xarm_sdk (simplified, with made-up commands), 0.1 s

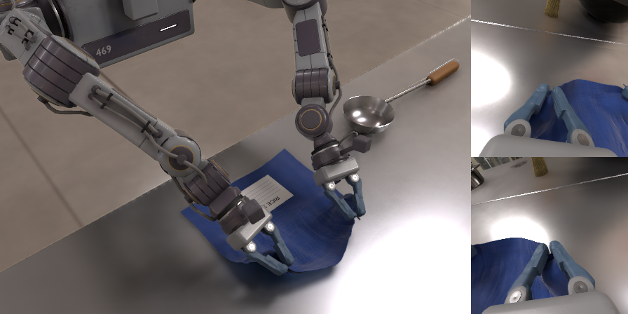R 630 -85 54, 85 19 -49, 21 -98 -1, 2. L 634 87 54, 84 -24 -49, -27 -96 0, 2. Base. Camera 886 -386 656, -57 46 -69, 63 77 -1
right.set_servo_cartesian([630.3, -84.9, 53.9, -179.4, -60.6, 11.6])
right.set_gripper_position(23)
left.set_servo_cartesian([634.0, 86.7, 53.9, -179.7, -60.6, -16.1])
left.set_gripper_position(27)
base.move(0.0, 0.0, 0.0)

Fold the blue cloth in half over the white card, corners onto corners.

right.set_servo_cartesian([630.0, -85.0, 55.2, -179.5, -61.0, 12.0])
right.set_gripper_position(62)
left.set_servo_cartesian([633.5, 87.2, 54.6, -179.7, -61.1, -16.3])
left.set_gripper_position(69)
